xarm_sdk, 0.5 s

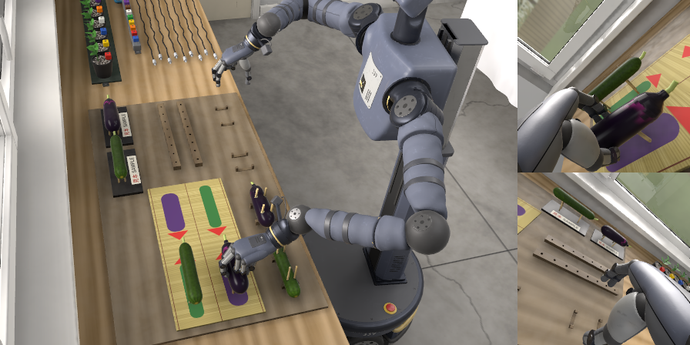R 480 -240 972, 0 0 -100, 100 0 0, 80, tips 15 -1 124, 24 94 126, 7 94 125, -10 40 66, -21 40 59. L 528 408 840, 29 14 -95, -94 -15 -31, 41, tips 15 -15 124, 24 -71 126, 6 -72 125, -10 -42 56, -22 -42 51. Base. Camera 653 1295 2042, -13 -71 -69, -99 12 6
right.set_servo_cartesian([480.1, -239.8, 971.7, 179.9, 0.1, 90.1])
right.set_gripper_position(707)
right.move_thumb(14.8, -0.8, 124.2)
right.move_index(23.7, 94.5, 125.5)
right.move_middle(6.6, 93.8, 125.4)
right.move_ring(-9.9, 40.1, 66.2)
right.move_little(-21.2, 39.5, 59.0)
left.set_servo_cartesian([527.5, 408.3, 840.4, -161.7, 4.8, -79.2])
left.set_gripper_position(367)
left.move_thumb(14.9, -15.2, 124.4)
left.move_index(23.8, -71.3, 125.7)
left.move_middle(5.9, -71.9, 124.8)
left.move_ring(-9.9, -42.3, 56.2)
left.move_little(-21.8, -41.7, 50.7)
base.move(0.0, 0.0, 0.0)

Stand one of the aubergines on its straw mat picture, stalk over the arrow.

right.set_servo_cartesian([480.0, -240.1, 971.7, 179.9, 0.1, 90.1])
right.set_gripper_position(704)
right.move_thumb(14.9, -0.9, 124.2)
right.move_index(23.7, 93.6, 125.3)
right.move_middle(6.5, 93.9, 125.4)
right.move_ring(-9.9, 40.0, 65.9)
right.move_little(-20.9, 39.6, 59.1)
left.set_servo_cartesian([530.3, 408.7, 834.5, -162.3, 5.8, -79.2])
left.set_gripper_position(235)
left.move_thumb(16.0, -32.8, 121.3)
left.move_index(22.7, -61.0, 123.5)
left.move_middle(5.6, -63.5, 122.3)
left.move_ring(-10.4, -41.8, 56.8)
left.move_little(-21.3, -41.3, 50.9)
